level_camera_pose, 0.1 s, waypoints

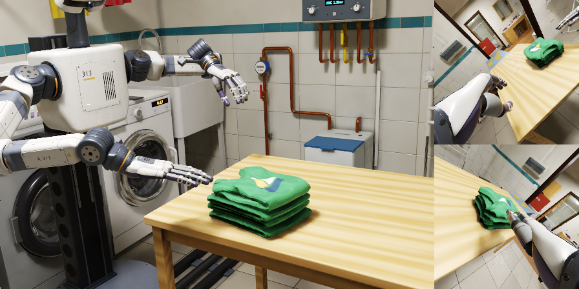R -138 436 1024, 31 95 0, 95 -31 3, 30, tips 55 104 74, 27 143 97, 5 154 102, -18 145 97, -40 123 85. L 19 300 1504, 17 97 -20, -63 26 73, 45, tips 15 -40 124, 21 -100 126, 4 -100 125, -13 -100 122, -28 -100 105. Base. Camera 1314, -2 28 96, 100 7 0
R466609506531595500595469503030t500500500i500500500m500500500r500500500l500500500 L505575626517597480437526573045t500500500i500500500m500500500r500500500l500500500 B500500500

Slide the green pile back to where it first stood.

R459614505527596503595472515031i500500501 L504575626517597480437526573044r500501501
